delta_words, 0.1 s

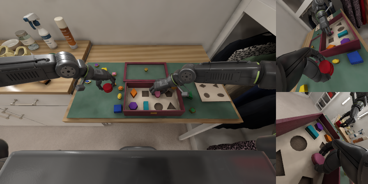R 111 496 310, -1 99 15, -100 -1 -1, 34, tips 12 16 104, 20 62 105, 5 63 105, -8 36 47, -18 35 43. L -154 426 306, 0 100 0, -87 0 -48, 41, tips 12 -11 105, 21 -64 105, 5 -65 105, -8 -35 47, -19 -35 43. Base. Head 0 57. Camera 538, 0 84 54, 100 0 0

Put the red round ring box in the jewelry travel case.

R right 4 up 27 away 1 tipnear 1 open 4t501498500i500503500m500502500r500500500l500500501 L right 79 up 12 near 21 cw 12 close 15t500488499i499506500m500506499r500500500l500500500 B500500500
